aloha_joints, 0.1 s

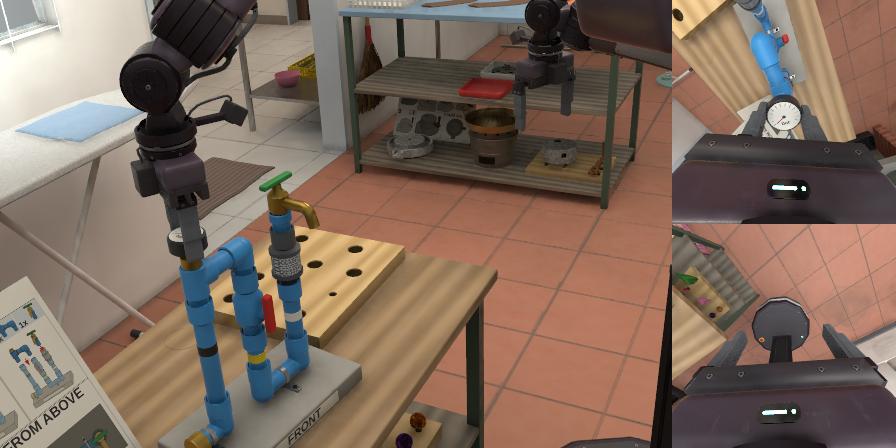R joints -5 3 -29 113 0 -108 29, 371 -57 1015, 0 0 -100, 0 -100 0, 110. L joints -29 119 -87 66 38 45 -153, 103 785 1137, 0 0 -100, -100 6 0, 46. Torso joints 932. Base. Camera -761 1041 1588, 79 -42 -45, -51 -86 -8
[-0.502, 2.082, -1.512, 1.159, 0.671, 0.783, -2.662, 0.42, -0.079, 0.044, -0.502, 1.976, 0.006, -1.885, 0.499, 1.00, 0.932, 0.000, 0.000, 0.000]

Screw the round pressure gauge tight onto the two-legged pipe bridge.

[-0.536, 2.078, -1.515, 1.147, 0.722, 0.773, -2.766, 0.54, -0.080, 0.045, -0.502, 1.976, 0.006, -1.884, 0.498, 1.00, 0.932, 0.000, 0.000, 0.000]
